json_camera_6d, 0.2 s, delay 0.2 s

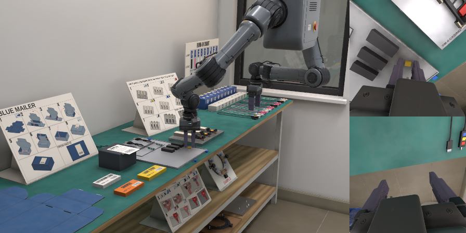R 440 -56 2514, -1 97 25, 49 -21 85, 94. L 68 129 2110, -1 97 25, 100 1 0, 22. Base. Camera 1476, 1 -97 -25
{"right": {"position": [0.440, -0.056, 2.514], "rotation": [-0.874, -0.131, 0.469, 0.487, -0.211, 0.848], "gripper": 0.094}, "left": {"position": [0.068, 0.129, 2.110], "rotation": [0.005, -0.251, 0.968, 1.000, 0.012, -0.002], "gripper": 0.022}, "base": [0.000, 0.000, 0.000]}

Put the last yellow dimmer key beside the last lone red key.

{"right": {"position": [0.441, -0.057, 2.514], "rotation": [-0.873, -0.131, 0.469, 0.487, -0.211, 0.848], "gripper": 0.094}, "left": {"position": [0.068, 0.133, 2.110], "rotation": [0.005, -0.251, 0.968, 1.000, 0.013, -0.002], "gripper": 0.009}, "base": [0.000, 0.000, 0.000]}
